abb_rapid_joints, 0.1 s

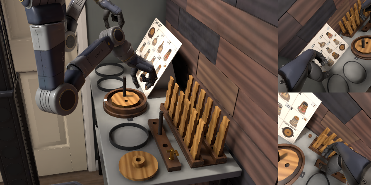R joints 64 12 -108 109 -16 -78 47, 405 -51 161, 3 1 -100, 100 0 3, 26, tips 15 27 124, 24 67 125, 6 67 125, -10 40 66, -21 39 60. L joints 29 10 20 122 33 -111 -49, 351 337 266, 0 0 -100, -95 31 0, 24, tips 15 -27 125, 24 -67 126, 6 -66 125, -10 -40 66, -21 -39 60. Torso joints 789. Base. Camera 149 -1027 703, 21 84 -50, 97 -23 3
T_ROB_R: MoveAbsJ [63.9,12.2,-107.7,108.9,-15.8,-77.6,46.9], vmax, fine, tool0;
T_ROB_R: g_MoveTo 25.5;
T_ROB_R: Set_thumb [15.1,26.5,124.5];
T_ROB_R: Set_index [23.8,66.8,125.1];
T_ROB_R: Set_middle [6.5,67.3,124.9];
T_ROB_R: Set_ring [-10.2,40.4,65.8];
T_ROB_R: Set_little [-21.2,39.5,59.6];
T_ROB_L: MoveAbsJ [28.7,9.6,19.7,121.7,33.0,-110.7,-49.5], vmax, fine, tool0;
T_ROB_L: g_MoveTo 24.4;
T_ROB_L: Set_thumb [15.0,-26.9,124.5];
T_ROB_L: Set_index [23.7,-66.7,125.5];
T_ROB_L: Set_middle [5.8,-65.9,125.4];
T_ROB_L: Set_ring [-9.9,-40.2,66.0];
T_ROB_L: Set_little [-20.9,-39.2,59.8];
Set_torso [788.9];
Set_base [0.0,0.0,0.0];

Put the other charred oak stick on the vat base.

T_ROB_R: MoveAbsJ [71.8,21.3,-110.3,110.6,-6.0,-74.4,45.5], vmax, fine, tool0;
T_ROB_R: Set_thumb [15.3,27.0,124.5];
T_ROB_R: Set_index [23.8,66.4,125.1];
T_ROB_R: Set_middle [6.4,66.5,124.9];
T_ROB_R: Set_ring [-10.2,40.5,65.7];
T_ROB_R: Set_little [-20.8,39.5,59.7];
T_ROB_L: MoveAbsJ [28.8,9.5,19.7,121.7,33.0,-110.7,-49.5], vmax, fine, tool0;
T_ROB_L: g_MoveTo 24.3;
T_ROB_L: Set_thumb [15.1,-26.9,124.5];
T_ROB_L: Set_index [23.9,-66.6,124.8];
T_ROB_L: Set_middle [5.8,-66.1,125.5];
T_ROB_L: Set_ring [-10.7,-40.4,66.3];
T_ROB_L: Set_little [-20.5,-39.2,59.8];
Set_base [-0.2,0.0,0.0];
